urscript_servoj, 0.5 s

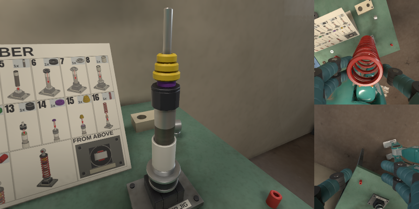R joints 108 99 -76 129 -65 93 69, 323 -301 306, -1 0 -100, -97 25 1, 46, tips 0 -32 145, 12 31 146, -12 31 147. L joints 145 54 -90 73 -48 112 -16, 415 125 543, -1 0 -100, 34 -94 0, 42, tips 0 30 145, 12 -28 146, -12 -29 146. Torso joints 472. Base. Head 22 25. Camera 194 34 277, 84 34 -42, 37 -93 0
servoj([1.8929, 1.7227, -1.3306, 2.2524, -1.1297, 1.6148, 1.2108]) # right
rq_move(162) # right
set_thumb([0.000, -0.032, 0.145]) # right
set_index([0.012, 0.031, 0.146]) # right
set_middle([-0.012, 0.031, 0.147]) # right
servoj([2.5230, 0.9503, -1.5677, 1.2689, -0.8386, 1.9494, -0.2786]) # left
rq_move(170) # left
set_thumb([0.000, 0.030, 0.145]) # left
set_index([0.012, -0.028, 0.146]) # left
set_middle([-0.012, -0.029, 0.146]) # left
set_torso([0.472])
set_base([0.000, 0.000, 0.0000])
set_head([0.3798, 0.4311])

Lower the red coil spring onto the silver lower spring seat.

servoj([1.8959, 1.7246, -1.3276, 2.2530, -1.1279, 1.6168, 1.2116]) # right
rq_move(161) # right
set_thumb([0.000, -0.033, 0.145]) # right
set_middle([-0.012, 0.032, 0.147]) # right
servoj([2.6075, 0.9886, -1.5291, 1.5771, -0.7022, 1.8244, -0.0056]) # left
rq_move(200) # left
set_thumb([0.000, 0.009, 0.138]) # left
set_index([0.012, -0.013, 0.142]) # left
set_middle([-0.012, -0.012, 0.142]) # left
